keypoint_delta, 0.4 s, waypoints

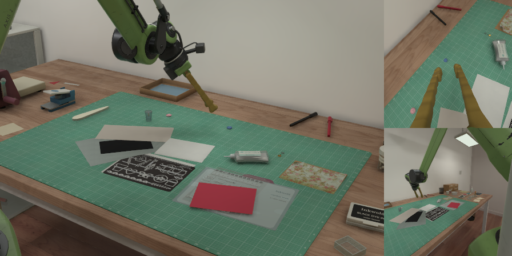R 53 501 1300, 56 82 13, 24 -1 -97, 32. Camera 593, 0 41 91, 100 0 0

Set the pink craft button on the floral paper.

R379517613500500502500501502
